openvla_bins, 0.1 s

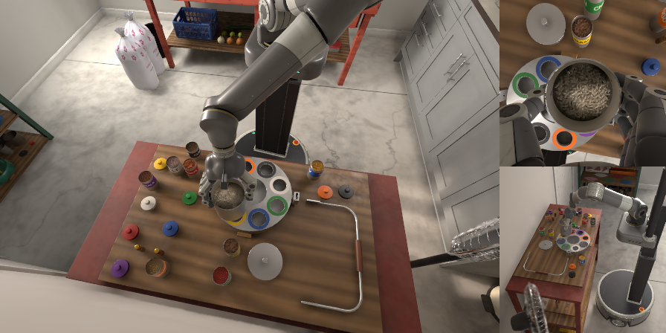R -66 91 722, 1 75 66, -100 0 1, 103, tips 0 -64 176, 30 55 178, 0 62 178, -30 55 178. Base. Camera 834, -2 -50 -87

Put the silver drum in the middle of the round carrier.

141 119 136 128 128 128 148 128 128 128 128 128 128 128 128 128 128 128 128 128 128 128
